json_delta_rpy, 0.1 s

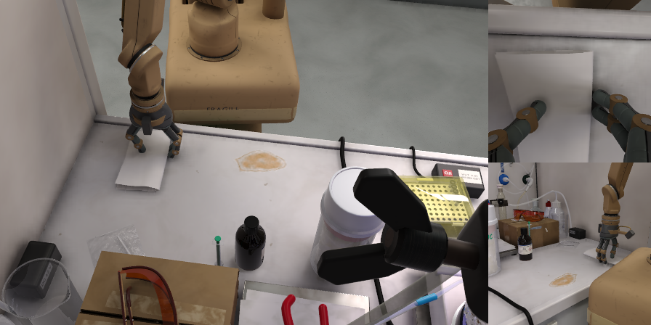R 285 -118 914, 0 0 -100, 10 100 0, 45, tips 0 -30 122, 10 29 123, -10 29 123. Camera 928 4 1638, -64 5 -77, 5 100 2

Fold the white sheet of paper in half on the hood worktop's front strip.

{"arm": {"position": {"x": -0.3, "y": 0.4, "z": -0.1}, "grip": 0.23, "index": {"index_x": 0.0, "index_y": -2.2, "index_z": 0.0}, "middle": {"middle_x": 0.0, "middle_y": -5.2, "middle_z": -0.5}}}
